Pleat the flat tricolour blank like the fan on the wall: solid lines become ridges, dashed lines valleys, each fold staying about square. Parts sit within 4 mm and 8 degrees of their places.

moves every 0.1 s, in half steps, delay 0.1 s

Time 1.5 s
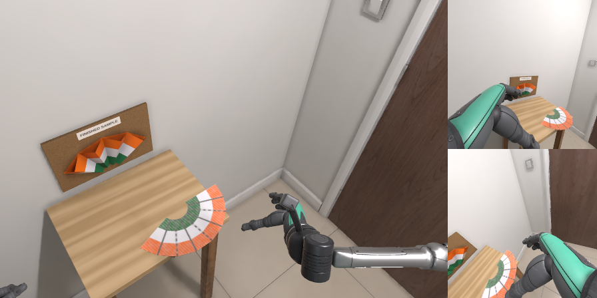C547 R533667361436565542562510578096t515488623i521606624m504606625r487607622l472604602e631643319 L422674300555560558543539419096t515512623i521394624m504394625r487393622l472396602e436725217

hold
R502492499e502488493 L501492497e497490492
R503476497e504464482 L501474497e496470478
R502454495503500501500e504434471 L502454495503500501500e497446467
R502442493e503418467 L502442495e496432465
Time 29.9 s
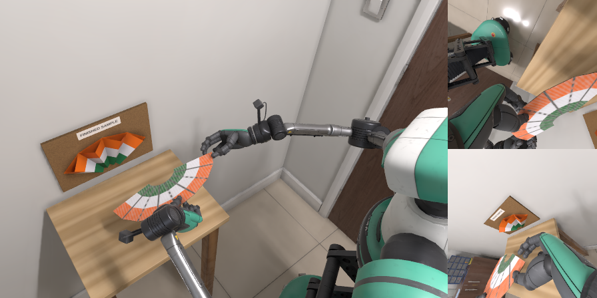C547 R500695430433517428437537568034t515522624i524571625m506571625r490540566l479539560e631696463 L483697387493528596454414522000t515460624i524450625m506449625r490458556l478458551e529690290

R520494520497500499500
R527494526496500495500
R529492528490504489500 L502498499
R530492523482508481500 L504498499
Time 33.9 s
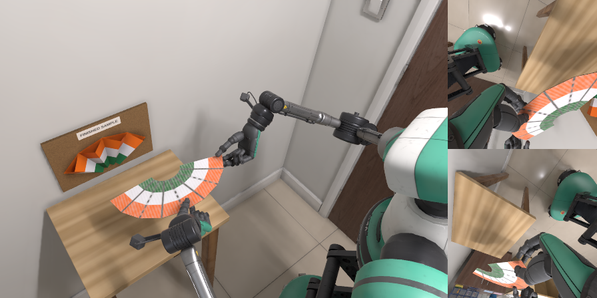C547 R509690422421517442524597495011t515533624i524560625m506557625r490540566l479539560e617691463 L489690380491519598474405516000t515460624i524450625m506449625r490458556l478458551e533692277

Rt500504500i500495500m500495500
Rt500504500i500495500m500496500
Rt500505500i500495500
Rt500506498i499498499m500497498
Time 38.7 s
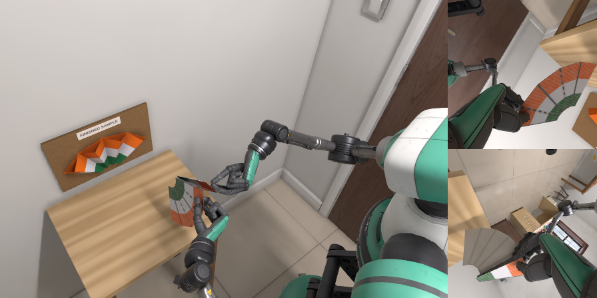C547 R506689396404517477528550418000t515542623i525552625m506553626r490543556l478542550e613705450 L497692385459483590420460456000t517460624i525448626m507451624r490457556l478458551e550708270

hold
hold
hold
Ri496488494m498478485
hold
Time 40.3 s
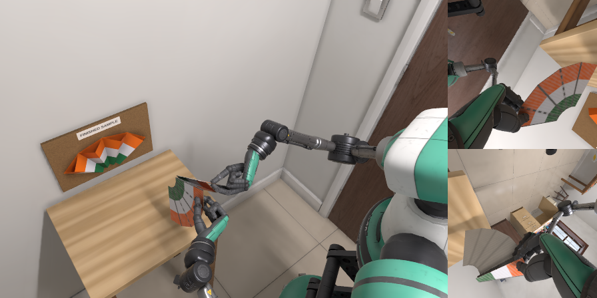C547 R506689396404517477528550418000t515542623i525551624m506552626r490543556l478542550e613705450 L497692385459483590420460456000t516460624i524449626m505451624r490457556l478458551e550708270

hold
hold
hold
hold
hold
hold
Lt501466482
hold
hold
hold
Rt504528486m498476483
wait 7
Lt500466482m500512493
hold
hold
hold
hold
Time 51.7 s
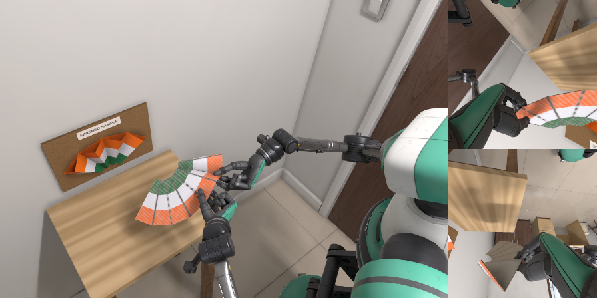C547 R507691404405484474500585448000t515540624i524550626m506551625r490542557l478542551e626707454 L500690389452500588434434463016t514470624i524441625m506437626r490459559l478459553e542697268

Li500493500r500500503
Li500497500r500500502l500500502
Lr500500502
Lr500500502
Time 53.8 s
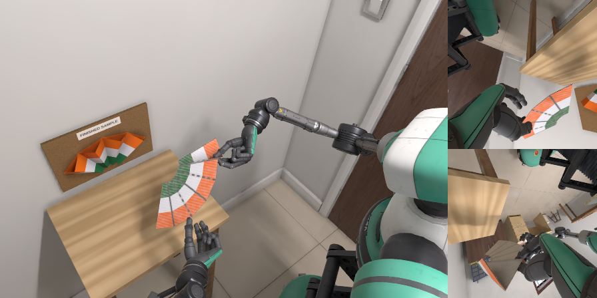C547 R507686416412499452535566433000t514541624i523550625m506551625r490543556l478542550e618699458 L494699370479481596449418473034t515478625i524429625m506429625r490460566l479460559e551699259

L504508518508500504500t500495500i500502500m500503500
L505514537515500507500t500493500i500505500m500505500
L501506551515500505500m500505500
L494492553t500494500i500505500m500506500
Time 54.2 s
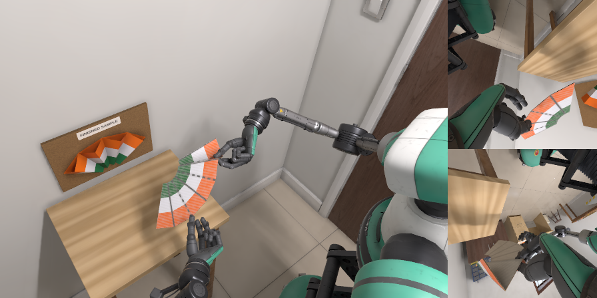C547 R507686416412499453535566433000t514541624i523550625m506551625r490543556l478542550e618699458 L495701375479474594452419467025t515473625i524433625m506432626r490460566l479460559e552702261

L491486546t500495500i500505500m500506500
L493490532t500494500i500505500m500506500
L495494517t500494500i500505500m500506500
Lt500494500i500505500m500506500
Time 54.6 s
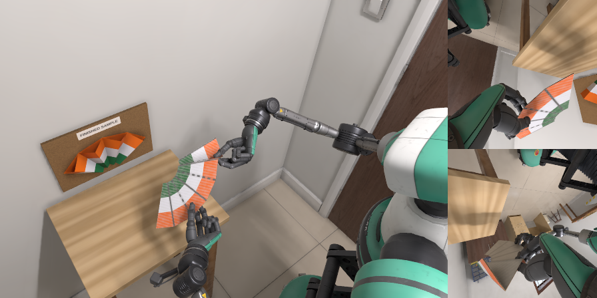C547 R507686416412499453535566433000t514541624i523550625m506551625r490543556l478542550e618699458 L493698383479473594452419466012t515466625i524439625m506440626r490460566l479460559e549704268

Lt500494500i500505500m500506500
Lt500494500i500505500m500506500
Li500505500m500505500
Lt500498499i500505500m500501499
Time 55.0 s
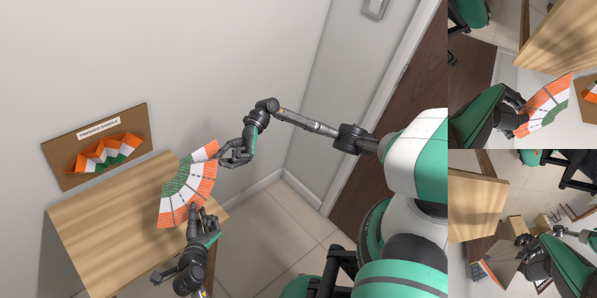C547 R507686416412499453535566433000t514541624i523550625m506551625r490543556l478542550e618699458 L493698383479473594452419466000t515460625i524445626m507446626r490460566l479460559e548704268

Lt501491496i499503498m499505497
Lt503477490i498508496m499511494r500500497l500500498
Lt505465482i496514493m498516491
Lt505464481i496516493m498518490r500500497l501500497
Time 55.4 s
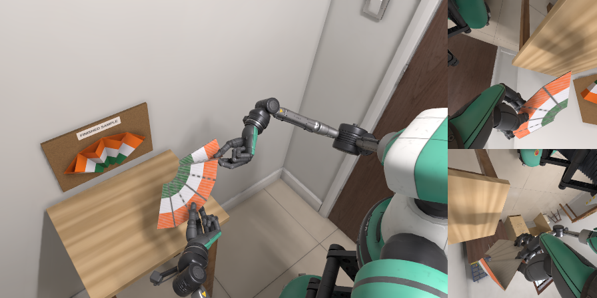C547 R507686416412499453535566433000t514541624i523550625m506551625r490543556l478542550e618699458 L493698383479473594452419466000t515458624i524446625m507447625r490460564l479460558e548704268

R501498502498500501500 Li496516492r500500497
Lt505466481m497518489r500500497l501500498
Li500517491r500500497l500500498
Lt505466481r500500497l500500498
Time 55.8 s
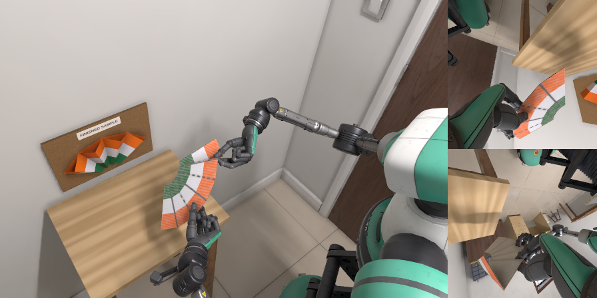C547 R507686416412498453535565433000t514541624i523550625m506551625r490543556l478542550e618699458 L493698383479473594452419466000t514457624i517446625m506448625r490460561l479460555e548704268

Rt504532483
R499496503508496499500 L499498496493500505500i503518492m499517490r500499497l500499498
R498492505520488497500 L494494494483504517500
R495486508530482495500 L491488493475506526500t504467482l500499498
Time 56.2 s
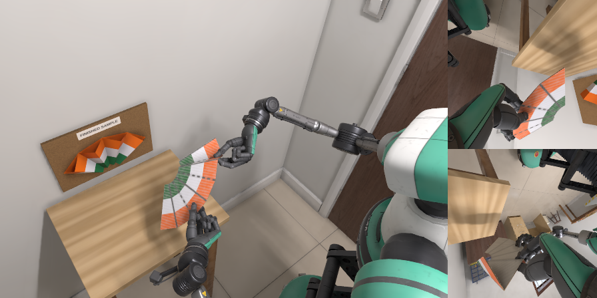C547 R507686417413500451537567436000t514541624i523550625m506551625r490543556l478542550e617699458 L493698383480475595454417468000t515457624i519446625m506448625r490459558l479460553e548704268

R493486509535480496500 L491486493472506527500i499517492r499499499
R492484507537480495500 L491484493469506526500
R495484504537480495500 L488478491467510525500
R494484502537482495500 L488474491466510523500t502467481i498516492r500498499l500499499
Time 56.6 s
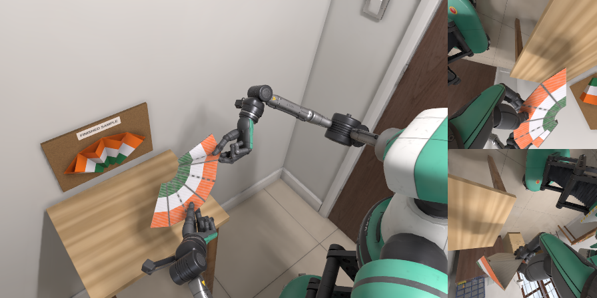C547 R506683418421516441546579459000t514541624i523550625m506551625r490543556l478542550e609690460 L491696382488491599470405488000t516457624i522446625m507448625r490458557l478459551e542697267

R494486500535482496500 L488474491466510523500
R495486498535484496500 L490474495468510522500
R495488493535486496500 L490470497468512522500
R498492488529492498500 L494468500469508515500
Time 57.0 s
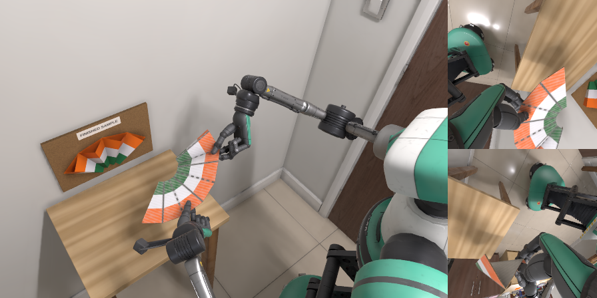C547 R505681418428533439552584485000t514541624i523550625m506551625r490543556l478542550e601681459 L489692381495513599485402512000t516457624i522446625m507448625r490457556l478458551e535689270

R503498480518500502500 L499466503474504505500t501468482m498518489
R507506472504512505500e508518499 L505466509481494490500
R508510469492520507500 L514468516490484478500
R505506468487526505500 L518472521494478472500
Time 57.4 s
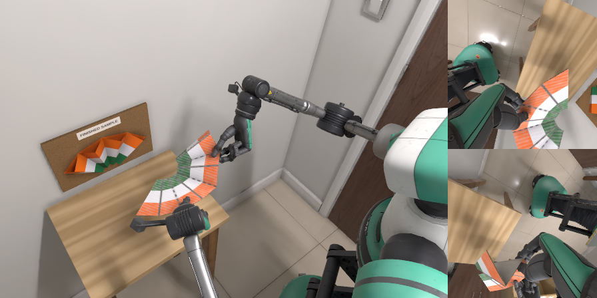C547 R506682415426538444550586492000t514541624i523550625m506551625r490543556l478542550e599679459 L489686381495529596487405528000t515456624i522446625m506447626r490457556l478458551e529683276

R500496466489528500500 L517474524497478475500
R495492457498530494500 L515476522496480482500
R493494445508534493500 L513480519491484488500
R493496451511528496500 L509484514492488495500
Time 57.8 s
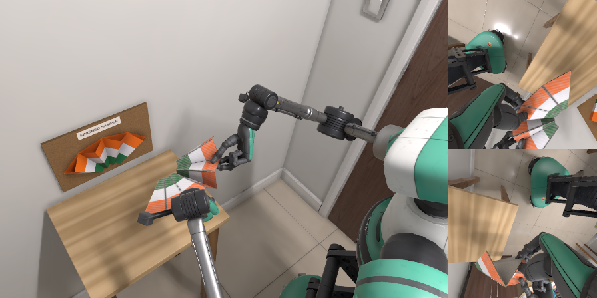C547 R505681408417536459548585478000t514541624i523550625m506551625r490543556l478542550e600682458 L492682385486534593469409528000t515456624i522446625m506447626r490457556l478458551e526681282

R497498474 L505492507495494498500t501468483i498516493
R500498494502504499500
R502500499
Li498514494m499520488
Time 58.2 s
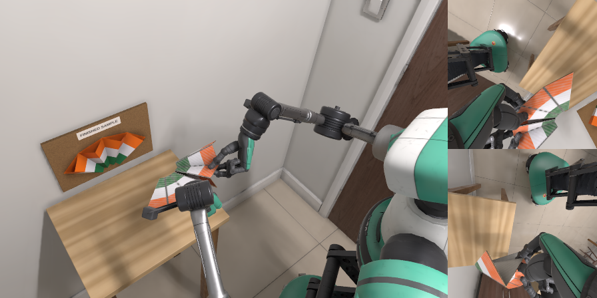C547 R504681404413539469547585477000t514541624i523550625m506551625r490543556l478542550e597681456 L493681386483537591466411530000t514457624i523447625m506447626r490457556l478458551e525679285

hold
hold
Lt502467482i496510495
hold
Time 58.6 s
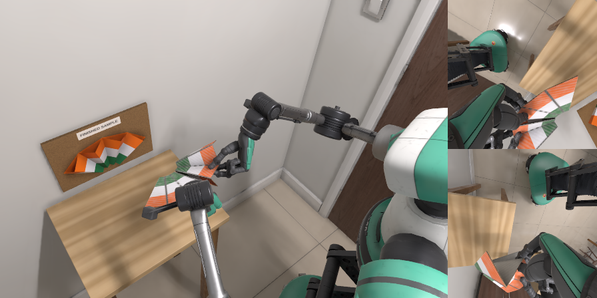C547 R504681403413539469547585477000t514541624i523550625m506551625r490543556l478542550e597681456 L493681386483537591466411530000t514458624i525448624m506447626r490457556l478458551e525679285

hold
Lt503467482i497512495
hold
hold
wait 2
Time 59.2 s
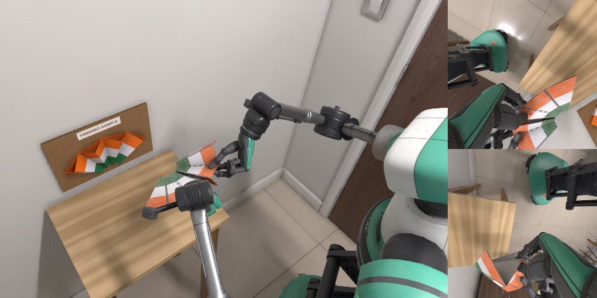C547 R504681404413539469547585477000t514541624i523550625m506551625r490543556l478542550e597681456 L493681386483537591466411530000t513457624i524448625m506447626r490457556l478458551e525679285

hold
hold
hold
hold
hold
hold
hold
hold
hold
Lt504467482i497512494m499520487
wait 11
Lt505467482m499521487
R500500506496496501500 L499502496503504501500
R504500522492486503500 L494510489508508504500
R507502538489478504500 L489520483513512506500
R508506546488474507500 L488526479515514507500
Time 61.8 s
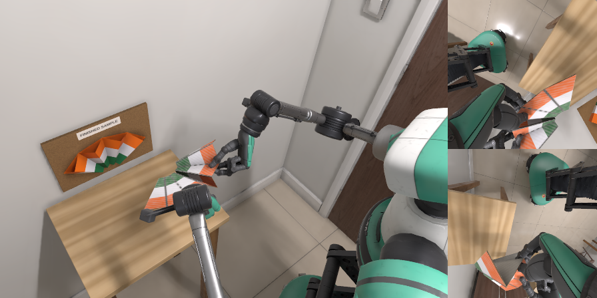C547 R505681406415537462547585477000t514541624i523550625m506551625r490543556l478542550e598681457 L492682385486534593469409528000t514457624i524448624m506447625r490457556l478458551e526680283

R508510540491476510500 L491526480516514509500
R507512531493482511500 L493522486514510508500
R506510521496488508500t506532483i495482491m499484491 L497516491508506505500
hold
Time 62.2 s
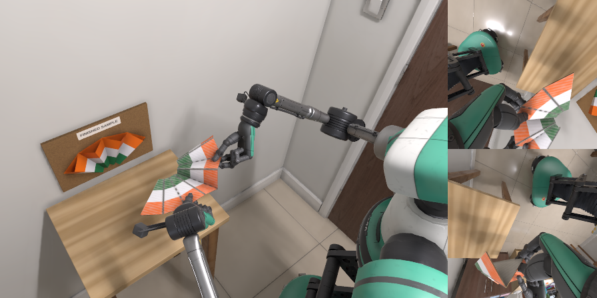C547 R506683412420529448545586479000t514541624i523550625m506551625r490543556l478542550e604684460 L490686382492524597476405521000t514457624i524447625m506447625r490457556l478458551e530684277

L499502498501500502500
Rt505532483i494483492
hold
hold
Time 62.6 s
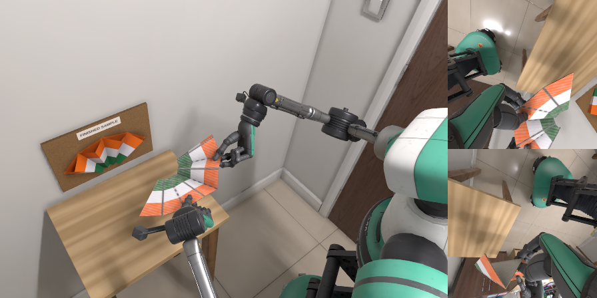C547 R506683413421529447545587479000t514541624i524550625m506552625r490543556l478542550e605685460 L490687381492523597477405520000t514457624i524447625m506447625r490457556l478458551e530685275

hold
hold
R499498498 Lt505467483i496514494
hold
hold
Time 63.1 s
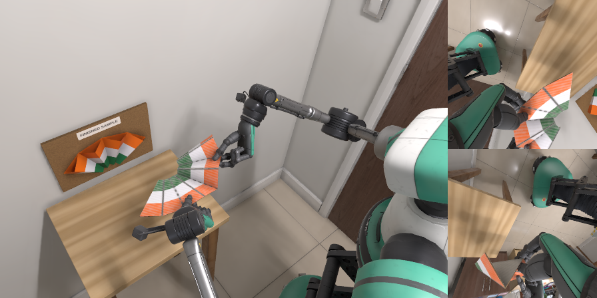C547 R506683413420529447545587479000t514541624i524550626m506551625r490543556l478542550e605685460 L490687381492523597477405520000t514457624i522447625m506447625r490457556l478458551e530685275

R500500500 Li498516493
hold
Rt504526488i495486494m499487493
Rt501510496i498495498m500495497 Lt505467482i496514493
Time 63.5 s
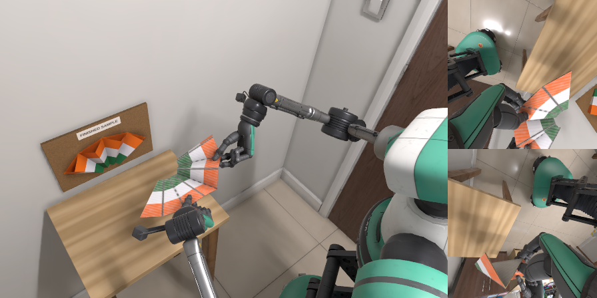C547 R506683413420529447545587479000t514541624i524550626m506551625r490543556l478542550e605685460 L490687381492523597477405520000t514457624i524447625m506447625r490457556l478458551e530685275

Rt500499500i502500500m501500500
Rt500499500i505500500m500501500
Rt500499500i501501500m500502500
Rt500499500i501503500m500503500 Li498516492
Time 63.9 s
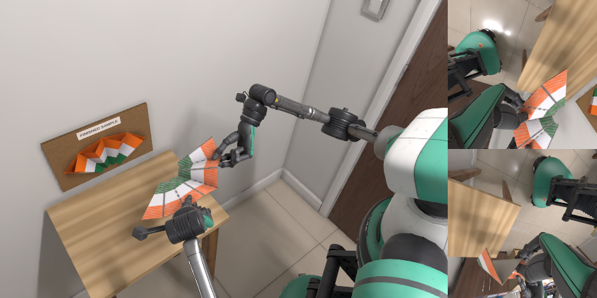C547 R506683413420529447545587479000t515538624i524552626m506552625r490543556l478542550e605685460 L490687381492523597477405520000t514457624i522446625m506448625r490457556l478458551e530685275

Rt500496500i500506499m500506500r500500501l500500501
Rt500488500i500514500m500511500r500498504l500498504
Rt500485500i499514499m500515500r500499503l501497504
Ri500512500m500512500r500498506l500499504
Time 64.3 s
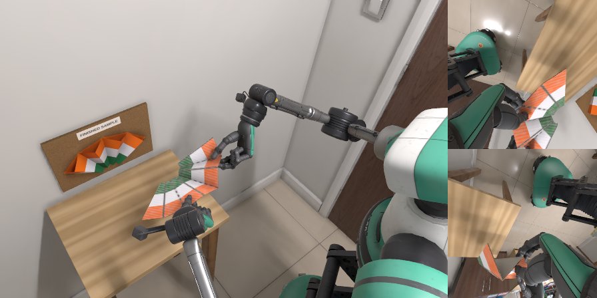C547 R506683413420529447545587479016t515531624i524562626m506561625r490542558l478541553e605685460 L490687381492523597477405520000t514457624i522446625m506448625r490457556l478458551e530685275

Rt500495500r500500504l500500502
Ri500503500r500500504l500500502
Rr500500502l501500502
Rr500500502 Lt504468483
Rr500500502l501500502
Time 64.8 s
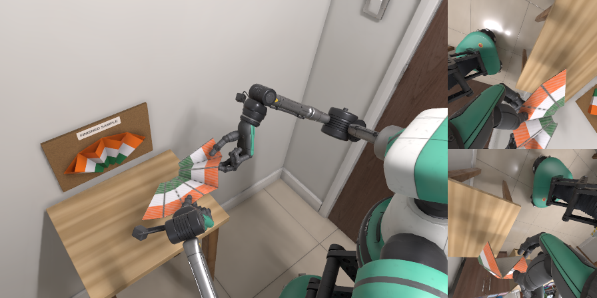C547 R506683413420529447545587479033t515523624i524571625m506571625r490541564l478540557e605685460 L490687381492523597477405520000t514457624i522446625m506448625r490457556l478458551e530685275

R503498501l500500502
Rr500499501
R511496507
R519494512l501499501
R535488519501502502500 L503498501502500499500
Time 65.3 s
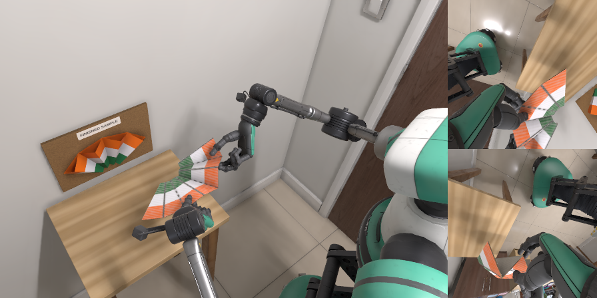C547 R507683413420529447545587479033t515523624i524571625m506571625r490540566l478540559e605685460 L490687381492523597477405520000t514457624i522446625m506448625r490457556l478458551e530685275

R547486519499504503500 L506500504502498499500
R556488507498514507500 L517502511502486495500
R555494488499524509500 L530504519505476492500
R542504474500530513500 L539504526507468489500e510520498
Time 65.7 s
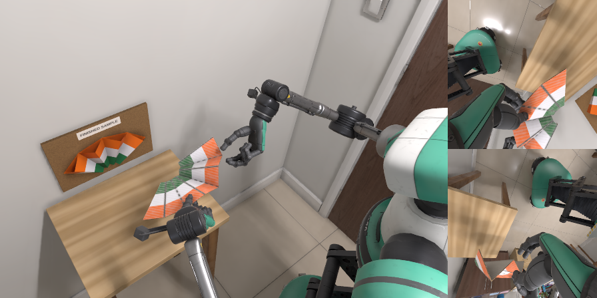C547 R515681417418527450542588477033t515523624i524571625m506571625r490540566l479539560e614685464 L491687382489522597475405519000t514457624i522446625m506448625r490457556l478458551e531685275

R523512468500532513500 L538504529509466488500
R502524470499530515500 L535502532508466486500t503468483i498516493
R489530470499528515500 L531502533509468488500
R491524480499520509500 L521500522505478492500
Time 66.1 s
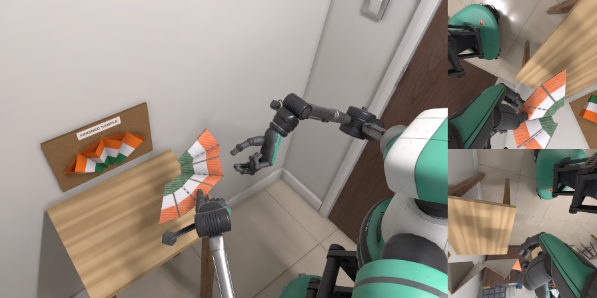C547 R520682412407518469528591469033t515523624i524571625m506571625r490540566l479539560e623688466 L498688388469519593464407507000t514457624i521446625m506448625r490457556l478458551e532689275

R497508491 L510500509
Lt503468483i499517492m499519488
hold
hold
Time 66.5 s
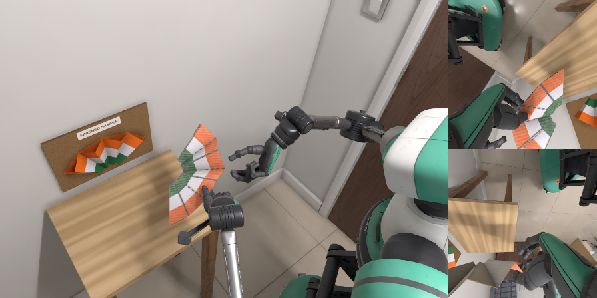C547 R519685410404514478521592467033t515523624i524571625m506571625r490540566l479539560e623690465 L500688390461518590460408501000t514457624i520446625m506448625r490457556l478458551e532690277

R499498496502502493500t500505500i500496500m500495500 Lt502468483i501519491m499518488
R497498491503504484500
R495496487503504480500i500495500m500495500
R491498486504504482500t500504500i500495500m500495500
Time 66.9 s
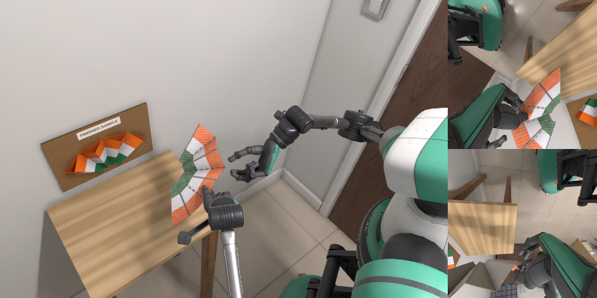C547 R518685409404519479525591467027t515526624i524568625m506567625r490540566l479539560e620690464 L500688390461518590460408501000t514457624i519446625m506449625r490457556l478458551e532690277

R474504488502502489500t500504500i500495500m500495500
R457512488i500495500m500495500
R456514490t500504500i500495500m500495500
R468510493t500504500i500495500m500495500 Lt501468483
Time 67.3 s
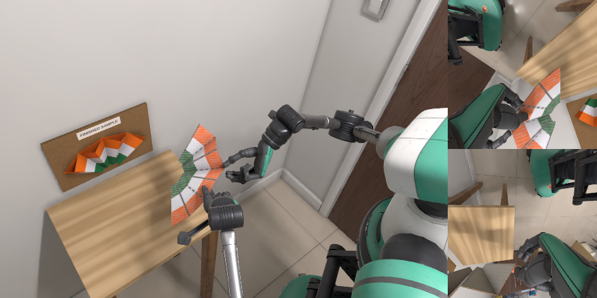C547 R514687407406528481533589468016t515530624i524562625m506561625r490540566l479539560e611688462 L500688390461518590460408501000t514457624i519446625m506449625r490457556l478458551e532690277

R484504497t500504500i500495500m500495500
Rt500504500i500495500m500495500
Rt500504500i500495500m500495500
Rt500504500i500495500m500495500
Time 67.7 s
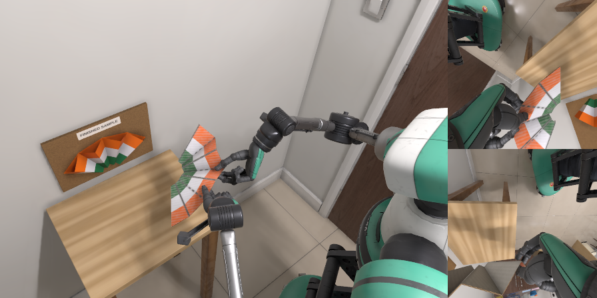C547 R509688406406528481533589468006t515535624i524556626m506555626r490540566l479539560e608689460 L500688390461518590460408501000t514457624i519446625m506449625r490457556l478458551e532690277

Rt500505500i500496500
Rt500501500i500498500m500499500 Lt500468483
Rt501513495i498494497m499494496r500500499l500501499
Rt503526488i496487494m499488492r500500497l500500497
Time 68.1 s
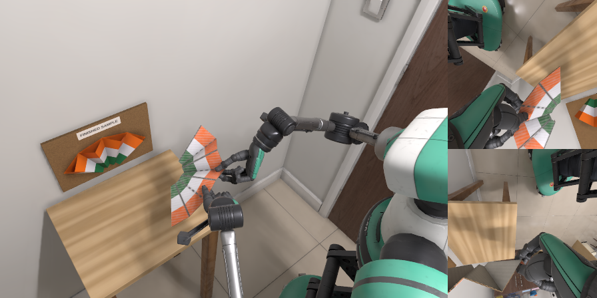C547 R509688406406528481533589468000t515537625i524552626m506551626r490540566l479539560e608689460 L500688390461518590460408501000t514457624i519446625m506449625r490457556l478458551e532690277

Rt505534481i495483491m498483489
Rt505533482m498484490r500500497l501500497
Rm496483490r500500497l501501497
Ri495483492r500500497 Lt499468483
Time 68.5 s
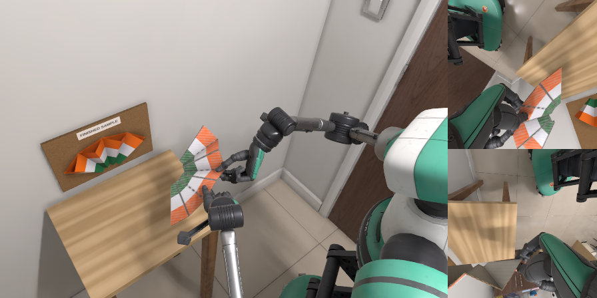C547 R509688406406528481533589468000t515540623i524551625m507550625r490540563l479539557e608689460 L500688390461518590460408501000t514457624i519446625m506449625r490457556l478458551e532690277

Rm498483490r500500497l500500498
Rr500501497l500500498
hold
hold
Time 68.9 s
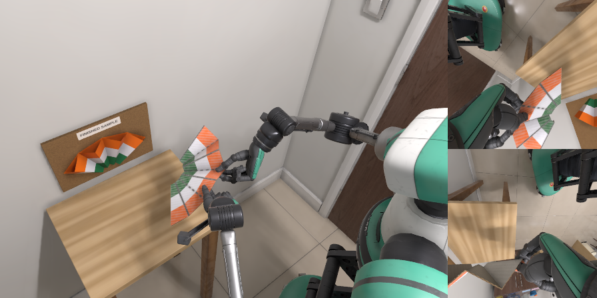C547 R509688406406528481533589468000t515540623i523551625m506550625r490540559l479540554e608689460 L500688390461518590460408501000t513457624i519446625m506449625r490457556l478458551e532690277

Rr500501498l500501498 Lt498483493i502511496m500509495
Lt501500500i500501500m500501500
L501498497t500501500i499499500m500499500
Rr499501499l500501499 Lt499501500i498498500m499498500
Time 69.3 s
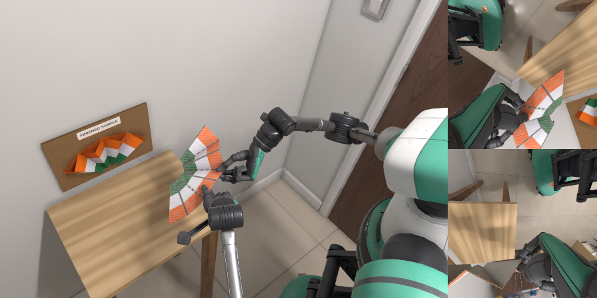C547 R509688406406528481533589468000t515540623i523551625m506550625r490541557l478541551e608689460 L500688390461518590460408501000t514460625i520445625m506448625r490457556l478458551e532690277

Lt499501499i499498499m499498499
Lt500501500i499497500m500498500
Lt500510499i501491500m500491500r500502504l500501503
Lt501514499i501487500m501486500r500501503
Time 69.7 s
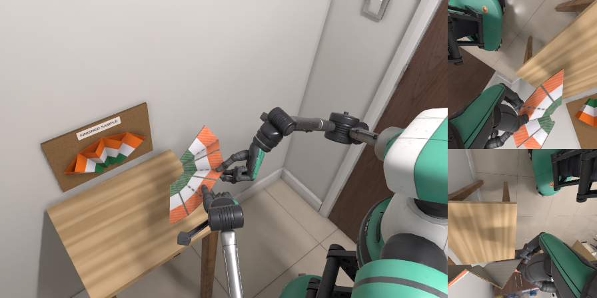C547 R509688406406528481533589468000t515540623i523551625m506550625r490542556l478542551e608689460 L500688390461518590460408501003t514462625i518442625m505445625r490457556l478458551e532690277

Lt501514499i503487500m501486500r500502507l501502506
Lt501509500r500501504l500501503
Li503497501r500500504l501502503
Lr500500502l501501503
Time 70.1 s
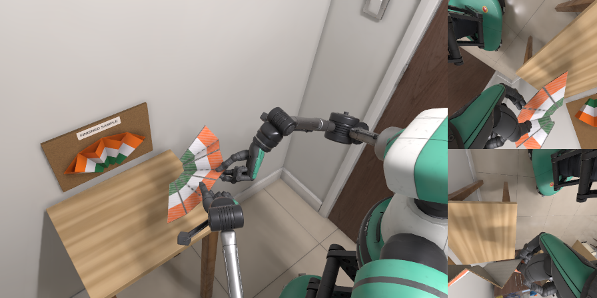C547 R509688406406528481533589468000t515540623i523551625m506550625r490542556l478542551e608689460 L500688390461518590460408501032t515476624i521429625m506430625r490459562l478460556e532690277

Li502501500m500499500r500500502
Lr500500502
L504498494r500500502l500500501
L509496484r500501501
R501500502 L513494465
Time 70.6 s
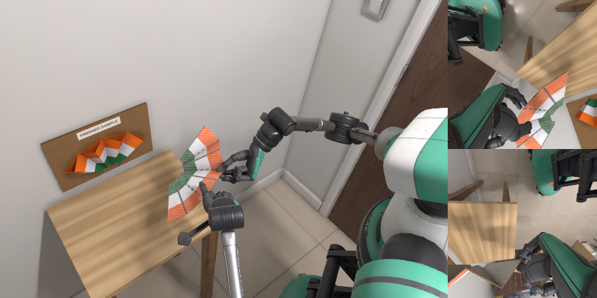C547 R509688406406528481533589468000t515540623i523551625m506550625r490542556l478542551e608689460 L501687389461518591460408501033t515478624i524429625m506429625r490459566l479461559e533690276

R499498504498496501500 L514490446501502502500
R502498516495490504500 L509492431505508502500
R503500531492480507500 L495498421511516502500
R501502544490472512500t504532483r500501500 L478504427513524502500
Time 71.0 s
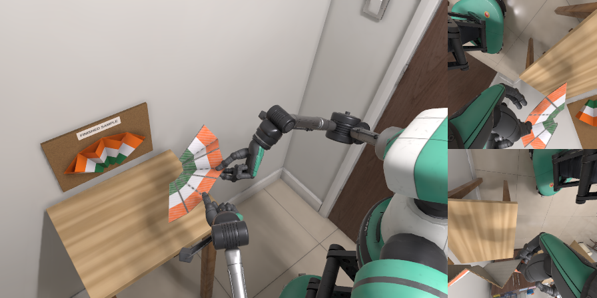C547 R509688408406526476533589468000t515540623i523551625m506550625r490542556l478542551e609689460 L503686378464515592461408500033t515478624i524429625m506429625r490460566l479461559e537688266

R497502550486468514500 L462506443516528503500
R493504551484466514500 L447508464516530503500
R489506553486468514500 L432512476516528503500
R489506540490474512500 L441510485512522504500
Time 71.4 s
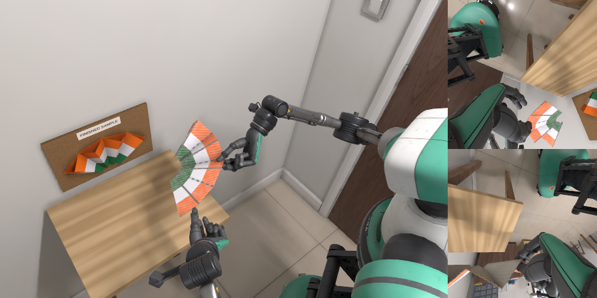C547 R509688417413514453533588466000t515540624i523551625m506550625r490543556l478542551e617691463 L495687368482505598462407498033t515478624i524429625m506429625r490460566l479461559e543686256

R495502521 L468506495505512502500
R499498504499496503500 L493500498501504502500
hold
hold
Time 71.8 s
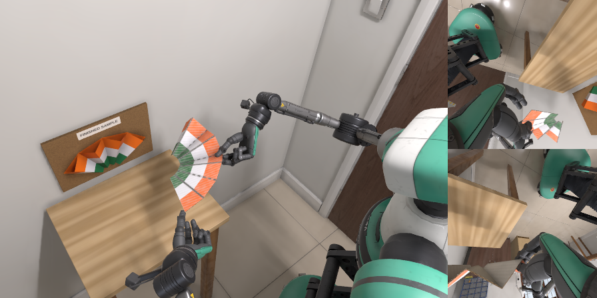C547 R508688420417509446532588466000t515540624i523551625m506550625r490543556l478542551e617692462 L489688367490501599463407497033t515478624i524429625m506429625r490460566l479461559e541689260

R499500498500500500500 L498510513497502503500t500498500i500502500m500502500
L497520527496506508500t500496500i500504500m500505500
R500502500 L497518544i500504500
L496510553t500496500i500504500m500505500
